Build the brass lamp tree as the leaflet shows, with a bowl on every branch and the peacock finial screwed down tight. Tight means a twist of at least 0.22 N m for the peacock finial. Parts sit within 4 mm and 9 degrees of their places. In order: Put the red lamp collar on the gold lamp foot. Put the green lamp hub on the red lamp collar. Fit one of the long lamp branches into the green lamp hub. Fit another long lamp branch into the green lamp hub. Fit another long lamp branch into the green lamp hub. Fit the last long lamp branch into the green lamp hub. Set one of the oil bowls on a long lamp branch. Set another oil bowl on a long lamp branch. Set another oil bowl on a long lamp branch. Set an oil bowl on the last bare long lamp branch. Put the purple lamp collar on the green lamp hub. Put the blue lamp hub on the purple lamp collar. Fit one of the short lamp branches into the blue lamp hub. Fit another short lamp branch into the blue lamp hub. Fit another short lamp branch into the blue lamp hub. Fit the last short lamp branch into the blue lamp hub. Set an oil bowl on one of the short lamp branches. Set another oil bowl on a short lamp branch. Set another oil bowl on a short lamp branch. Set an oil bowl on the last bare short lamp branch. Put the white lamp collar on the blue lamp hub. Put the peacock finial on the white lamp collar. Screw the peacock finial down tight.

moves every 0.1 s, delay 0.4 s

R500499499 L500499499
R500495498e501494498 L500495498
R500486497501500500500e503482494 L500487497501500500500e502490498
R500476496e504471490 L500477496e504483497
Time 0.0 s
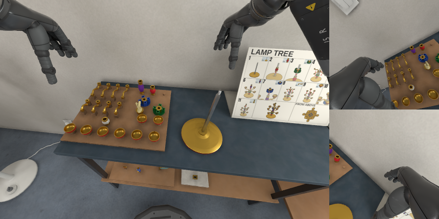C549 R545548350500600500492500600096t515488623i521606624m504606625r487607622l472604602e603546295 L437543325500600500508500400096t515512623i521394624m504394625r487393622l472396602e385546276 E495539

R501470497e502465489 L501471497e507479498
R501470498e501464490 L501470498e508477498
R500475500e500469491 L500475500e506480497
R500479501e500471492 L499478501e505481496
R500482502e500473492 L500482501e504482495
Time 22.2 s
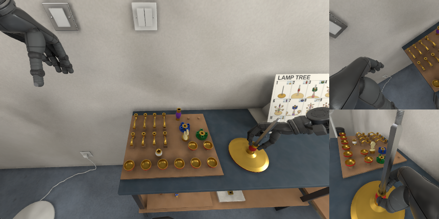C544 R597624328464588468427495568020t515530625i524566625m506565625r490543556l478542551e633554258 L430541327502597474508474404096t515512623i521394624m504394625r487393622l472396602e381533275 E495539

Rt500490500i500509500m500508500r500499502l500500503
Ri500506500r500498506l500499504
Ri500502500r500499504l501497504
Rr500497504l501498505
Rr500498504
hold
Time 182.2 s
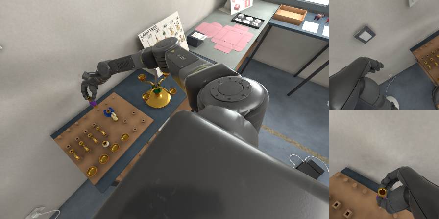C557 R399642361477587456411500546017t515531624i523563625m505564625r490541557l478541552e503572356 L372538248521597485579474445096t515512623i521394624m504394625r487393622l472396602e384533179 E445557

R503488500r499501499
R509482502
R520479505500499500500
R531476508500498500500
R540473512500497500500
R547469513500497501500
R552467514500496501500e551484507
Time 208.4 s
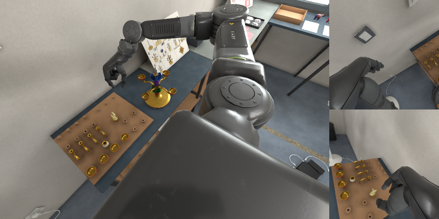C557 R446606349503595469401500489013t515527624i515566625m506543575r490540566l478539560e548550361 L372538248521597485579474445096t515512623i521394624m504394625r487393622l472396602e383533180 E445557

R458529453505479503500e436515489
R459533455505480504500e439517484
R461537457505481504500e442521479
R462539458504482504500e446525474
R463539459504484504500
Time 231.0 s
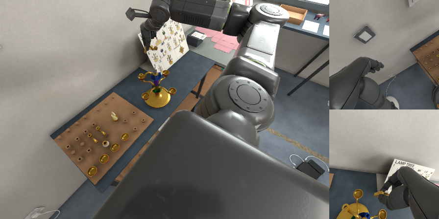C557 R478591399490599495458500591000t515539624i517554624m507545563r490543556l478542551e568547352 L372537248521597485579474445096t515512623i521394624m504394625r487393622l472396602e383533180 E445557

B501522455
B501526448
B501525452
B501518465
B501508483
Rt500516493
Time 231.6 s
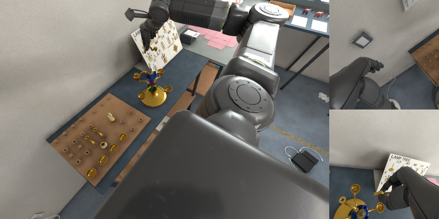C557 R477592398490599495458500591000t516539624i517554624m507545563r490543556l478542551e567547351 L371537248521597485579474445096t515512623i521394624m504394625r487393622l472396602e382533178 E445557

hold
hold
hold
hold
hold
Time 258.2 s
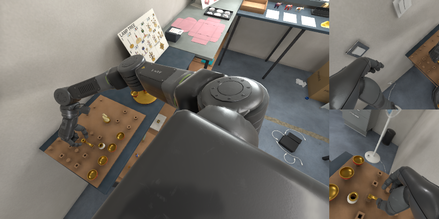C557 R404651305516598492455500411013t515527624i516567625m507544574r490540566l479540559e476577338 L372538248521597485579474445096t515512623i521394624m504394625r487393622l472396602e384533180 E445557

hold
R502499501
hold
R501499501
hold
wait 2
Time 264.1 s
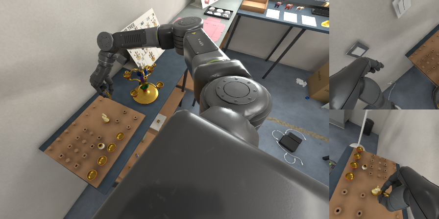C557 R435619353508599490427499432000t515537624i516558624m506545562r490543556l478542551e521558362 L372537248521597485579474445096t515512623i521394624m504394625r487393622l472396602e384533180 E445557

R532486554501510500500
R530491552501508500500e503496499
R527498543501506500500e497497501
R523502535501505500500
R518511520501503500500
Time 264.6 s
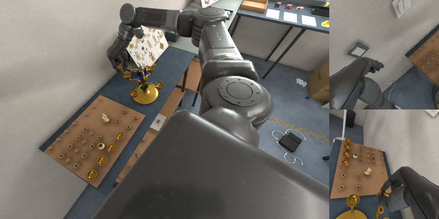C557 R450606380504600491414498449000t515537624i516558624m506545562r490543556l478542551e534552363 L372537248521597485579474445096t515512623i521394624m504394625r487393622l472396602e384533180 E445557

R515517508
R510518498
R506514494
R502507494
R501502496
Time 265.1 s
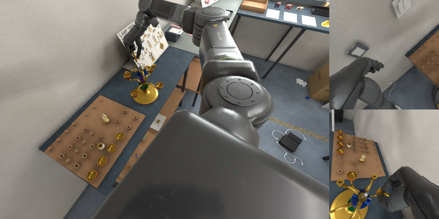C557 R462607401502600491409498459000t515537624i516558624m506545562r490543556l478542551e534552363 L372538248521597485579474445096t515512623i521394624m504394625r487393622l472396602e384533180 E445557

hold
hold
hold
hold
hold
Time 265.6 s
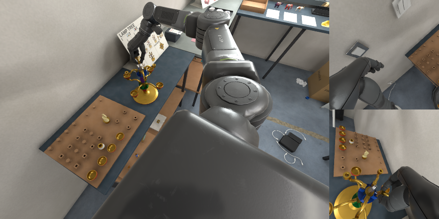C557 R465613400502600492409498459000t515537624i516558624m506545562r490543556l478542551e537555362 L372538248521597485579474445096t515512623i521394624m504394625r487393622l472396602e383533180 E445557

R499497497
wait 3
R501501498500502501500
R501504498499504502500
R502505498
R501504498
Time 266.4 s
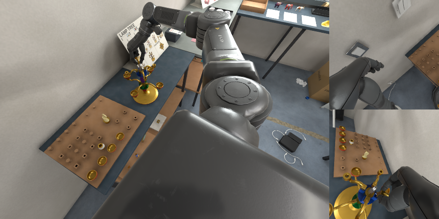C557 R465613399502600492409498459000t515537624i516558624m506545562r490543556l478542551e537555362 L372538248521597485579474445096t515512623i521394624m504394625r487393622l472396602e383533180 E445557

R500504498
R500503498
R500501499
hold
hold
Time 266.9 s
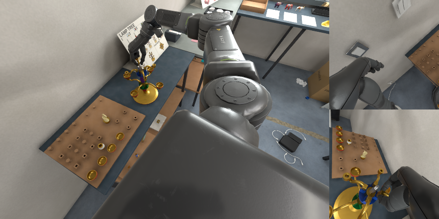C557 R465615399500600490408496462000t515537624i516558624m506545562r490543556l478542551e539555362 L372538248521597485579474445096t515512623i521394624m504394625r487393622l472396602e383533180 E445557

hold
R501501498
R500504498
R500506498
R500505499t501514495i502487495
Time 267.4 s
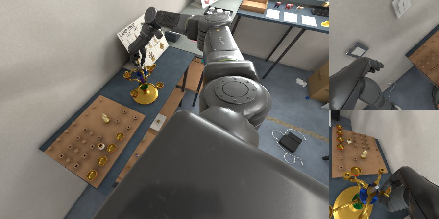C557 R465616399500600490408496462000t515537624i516558624m506545562r490543556l478542551e539556362 L372538248521597485579474445096t515512623i521394624m504394625r487393622l472396602e383533180 E445557

R501503499t501505499i501496499
Rt500499500i500501500
Rt500499500i500501500
Rt500498500i500501500
Rt500498500i500502500
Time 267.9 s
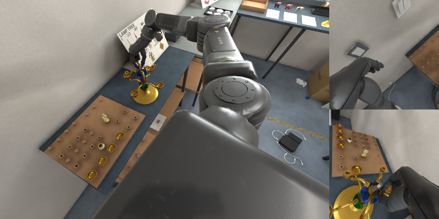C557 R465619399500600490408496462000t515537624i516558624m506545562r490543556l478542551e538557362 L372538248521597485579474445096t515512623i521394624m504394625r487393622l472396602e383533180 E445557

Rt500497500i499503500
hold
Rt500496500m500499504r500498504l501498502
Ri500501500l500499503
Ri500501500m500499508r500498507l501498506
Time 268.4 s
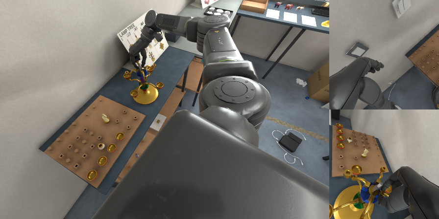C557 R465619399500600490408496462005t515534624i516561625m506545562r490543556l478542551e538557362 L372538248521597485579474445096t515512623i521394624m504394625r487393622l472396602e383533180 E445557

Rt500499500i500501500m500500505r500500504l500499504
Rt500499500m500500503r500500503l500500502
Rm500500502r500500502l500500502
R500497499m500500502r500500502
R499491501m500500502r500500502
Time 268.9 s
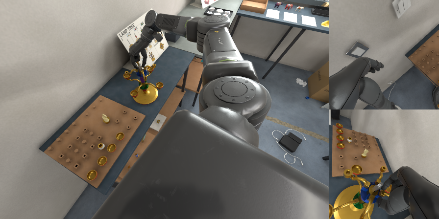C557 R465619399500600490408496462010t515529624i515565625m506544569r490541562l479540556e538557362 L372538248521597485579474445096t515512623i521394624m504394625r487393622l472396602e383533180 E445557

R497484503m500500502l501500501
R496480501m500500502r500499501
R495481497r500499501
R496487496l500499501
hold
hold
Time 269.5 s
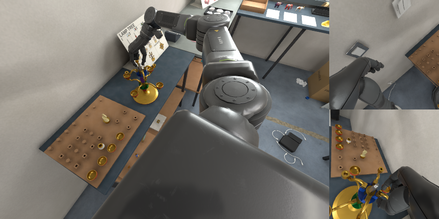C557 R464616400500600490408496462011t515529624i515565625m507543573r490541565l479540559e538556362 L372538248521597485579474445096t515512623i521394624m504394625r487393622l472396602e383533180 E445557

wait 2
Rt500495502i500506502m499500505
Rt500483503i501518503m498505523
Rt500470501i504530501m497528544
Rt500467497i507531497m501552542
Rt500476496i505520496m502551524
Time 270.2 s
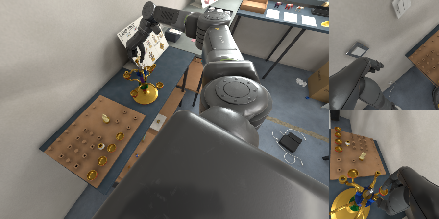C557 R463612400500600490408496462011t515528624i515565625m507543574r490540566l479539560e537555362 L372538248521597485579474445096t515512623i521394624m504394625r487393622l472396602e383533180 E445557

Ri504510497m501535506
Rm501516500
hold
R500498498t500502501i501493501m500496500
R499494493t500508501i500487501m500489500
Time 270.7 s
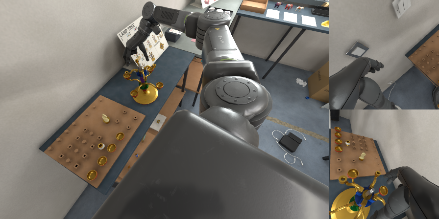C557 R463612400500600490408496462095t515490624i522604625m506596625r490540566l479539560e537555362 L372538248521597485579474445096t515512623i521394624m504394625r487393622l472396602e383533180 E445557

R497488488501499500500t500512501i500485501m500488500
R495481480501498500500t500513501i500487500m500488500e511490499
R492477473501497500500i500489500m500488500e511490499
R489477462501496501500i500495500m500489500e513490499
R486480453501495501500t500503498i500496500m500495500
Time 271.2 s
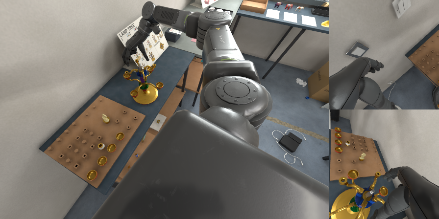C557 R463611398500600490408497462089t515492624i524595625m506597625r490540566l479539560e538555362 L372538248521597485579474445096t515512623i521394624m504394625r487393622l472396602e384533180 E445557

R484490445501495500500t500508499i500498500m500497500
R482501441501494500500t500502500i500497500m500498500
R482517441501493500500t501508500i500495500m500494499r500500498l500501498
R483529444502492500500t500504500i500501500m500499500r500501500l500501500
R484537447502491501500t500508500i500498500m500498500r500500499l501500500e488508502
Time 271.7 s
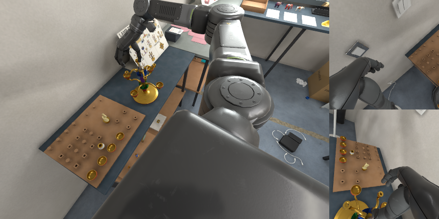C557 R458601382500600493410497456062t515505624i524582625m506583625r490540566l479539560e544550361 L372537248521597485579474445096t515512623i521394624m504394625r487393622l472396602e383533180 E445557

R485540450502491501500t499500500i500502500m500503501r500500501l500500501e486509502
R486541450502492501500t500499500e482512502
R486542449502492501500i500502500m500502500e476514502
R486542450502493501500
R486541451501493501500
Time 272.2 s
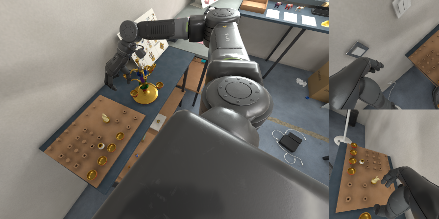C557 R449613355501600496417498444050t515514624i523579625m506579625r490540565l479539559e543553362 L372537248521597485579474445096t515512623i521394624m504394625r487393622l472396602e383533180 E445557

R487538454501494501500
R488534459501496501500
R492530468501497501500
R496527476
R500522486
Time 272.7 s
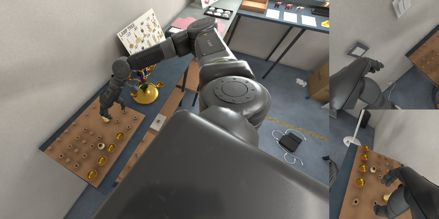C557 R442634331500600499425500434053t515513624i524581625m506581625r490540566l478539560e532559363 L372537248521597485579474445096t515512623i521394624m504394625r487393622l472396602e384533180 E445557

R502516492
R502508497
R502503499
hold
hold
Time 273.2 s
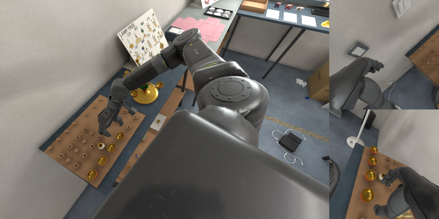C557 R439648318500600500427500432054t515513624i524581625m506581625r490540566l478539560e522568361 L372537248521597485579474445096t515512623i521394624m504394625r487393622l472396602e384533180 E445557

hold
hold
hold
R501499500
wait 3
R504506497
R507513494e499503499
R509521492
R506523494t500503500i500497500m500497500
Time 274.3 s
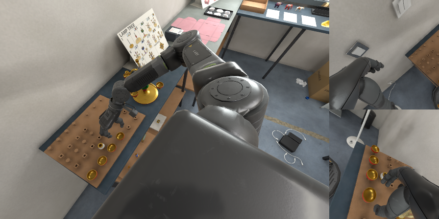C557 R439650318500600500427500432054t515513624i524581625m506581625r490540566l478539560e522569360 L372537248521597485579474445096t515512623i521394624m504394625r487393622l472396602e384533180 E445557

R505521496t500505500i500495500m500495500
R502515499t500505500i500495500m500495500
R501508499t500504500i500495500m500495500
Rt500504500i500495500m500495500
Rt500504500i500495500m500495500
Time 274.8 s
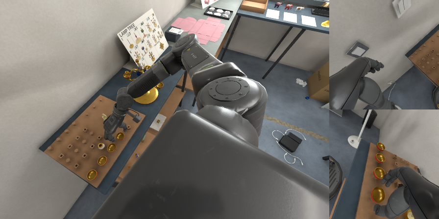C557 R442659316500600500427500432051t515514624i524579625m506580625r490540566l478539560e521572360 L372537248521597485579474445096t515512623i521394624m504394625r487393622l472396602e384533180 E445557

Rt500504500i500495500m500495500
Ri500499500m500499500
Rt501511498i499496499m500496498r500500498l501500498
Rt501519496i499492498m500492497r500500497
R501498500t501520495i499491498m500491497r500500497l501500497
R500493500t501520495i499489498m499489497r500500497
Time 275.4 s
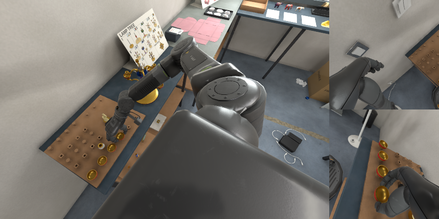C557 R442662316500600500427500432038t515519625i524572626m506572626r490540566l478539560e520574359 L372537248521597485579474445096t515512623i521394624m504394625r487393622l472396602e384533180 E445557

R500487500r500500497l501500498
R500482500r500500497l500500498
R501480499r500500497l500500498
R501479499
R501480499r500501497l500501498
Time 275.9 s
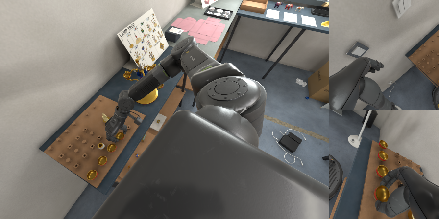C557 R442661316500600500427500432035t515522624i524571625m506572625r490540563l479539557e521574359 L372537248521597485579474445096t515512623i521394624m504394625r487393622l472396602e384533180 E445557

R501486500
hold
Rt501520495r499501499l500501498
R500499499
hold
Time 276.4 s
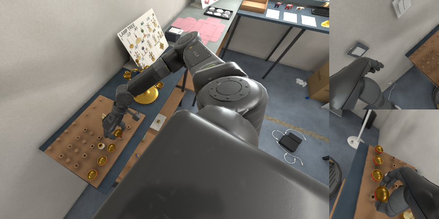C557 R442652316500600500427500432035t515521624i524571625m506571625r490540559l479540554e523569360 L372537248521597485579474445096t515512623i521394624m504394625r487393622l472396602e384533180 E445557

R501495500r500502499
R501488502e501491502
R501481509
R503477519500501500500
R505474532500503500500
R506470542500504500500
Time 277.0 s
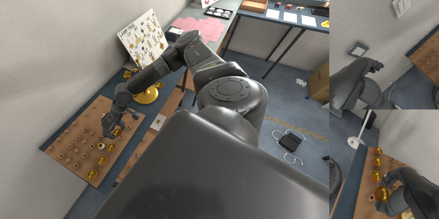C557 R442650316500600500427500432035t515521624i524571625m506571625r490542556l478541551e523569361 L372537248521597485579474445096t515512623i521394624m504394625r487393622l472396602e384533180 E445557

R506466549500505500500
R507463553500506500500
R507460555500507500500
R507460556500508500500
R507460556500508500500e512486500
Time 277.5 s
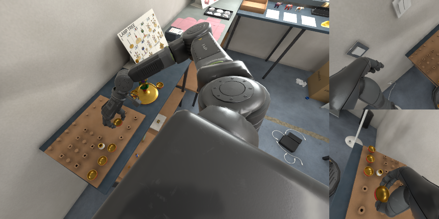C557 R443639327499600500425500434035t515521624i524571625m506571625r490543556l478541551e530563362 L372538248521597485579474445096t515512623i521394624m504394625r487393622l472396602e384533180 E445557

R507460556500507500500e508486500
R506461554500507500500e502486501
R506463551500506500500
R506468545500505499500
R505471539500504500500
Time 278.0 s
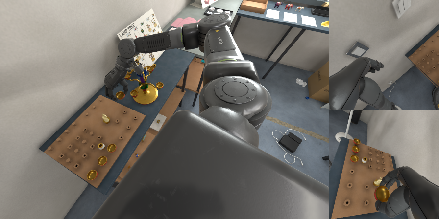C557 R446621355499600500417499444035t515521624i524571625m506571625r490543556l478541551e540556362 L372538248521597485579474445096t515512623i521394624m504394625r487393622l472396602e383533180 E445557

R504481530
R503491522
R502502514501501499500
R501509508
R500510502
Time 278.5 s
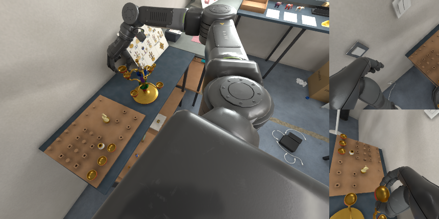C557 R449604379499600499412499452035t515521624i524571625m506571625r490543556l478541551e539550362 L372537248521597485579474445096t515512623i521394624m504394625r487393622l472396602e384533180 E445557

R500506499
hold
hold
hold
hold
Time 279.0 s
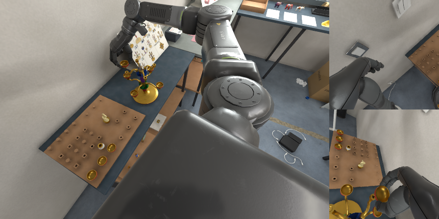C557 R450605386500600499412499453035t515521624i524571625m506571625r490543556l478541551e537551363 L372537248521597485579474445096t515512623i521394624m504394625r487393622l472396602e384533180 E445557

hold
R500498498
hold
hold
Rt500520495i499489497m501490497l500501500
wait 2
R500502499
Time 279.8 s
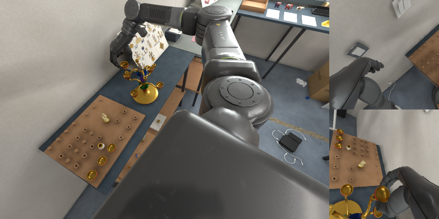C557 R450605386500600500412499453035t515521624i524571625m506571625r490543556l478541551e537551363 L372537248521597485579474445096t515512623i521394624m504394625r487393622l472396602e384533180 E445557

R501505499500500501500
R501507498
R501507498
R500506499
R500505499
